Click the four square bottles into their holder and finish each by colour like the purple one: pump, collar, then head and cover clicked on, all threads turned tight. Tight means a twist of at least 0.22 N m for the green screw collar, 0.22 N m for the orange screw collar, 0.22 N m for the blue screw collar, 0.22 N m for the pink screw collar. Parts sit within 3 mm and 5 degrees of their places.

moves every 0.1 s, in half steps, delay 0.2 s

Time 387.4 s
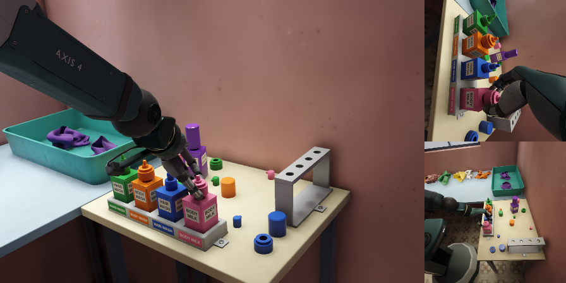C521 R485589424540591501500499600033t515521625i524569626m507570625e431495327

R512498496524588558500t501509499i499498500m500495499
R510500492535588553500t502509498i499497499m500494499
R508502491542586549500
R506504487554582542500t502510498i500496499
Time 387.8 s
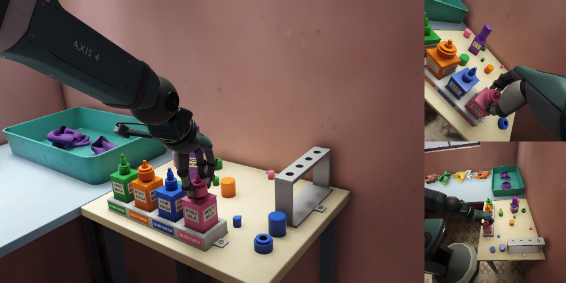C521 R485589424495600504559499581031t514524624i524569625m507570625e433495330

R503508485560572536500t502512498i499495499m499493498
R500504488541542522500
R500502496515514507500
Rt503513497
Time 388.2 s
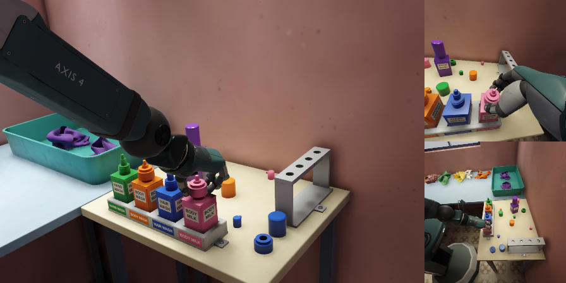C521 R485589423481585549593500537030t514524624i524569625m506569625e430495325

hold
Rt502510498i500496499m500495499
R499502502496496500500t500503500i500499500m500498500
R500500504487488494500t500499500i500501500m500501500
